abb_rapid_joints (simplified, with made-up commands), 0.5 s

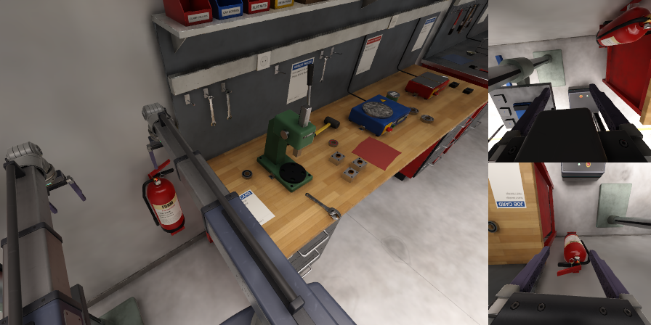R joints 3 158 178 2 -90 3, 785 -195 1210, -1 4 -100, 11 99 4, 80. L joints 0 146 196 0 -90 0, 793 170 1210, 0 0 -100, 0 -100 0, 80. Torso joints 959. Camera 28 -47 1913, 57 -41 -71, -58 -81 0
T_ROB_R: MoveAbsJ [2.8,158.0,178.1,2.3,-90.5,3.3], v10, fine, tool0;
T_ROB_R: g_MoveTo 80.0;
T_ROB_L: MoveAbsJ [0.0,146.4,196.1,0.0,-90.1,0.0], v10, fine, tool0;
T_ROB_L: g_MoveTo 80.0;
Set_torso [959.2];

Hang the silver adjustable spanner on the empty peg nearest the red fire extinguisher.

T_ROB_R: MoveAbsJ [16.0,145.4,164.7,13.2,-92.1,17.5], v300, fine, tool0;
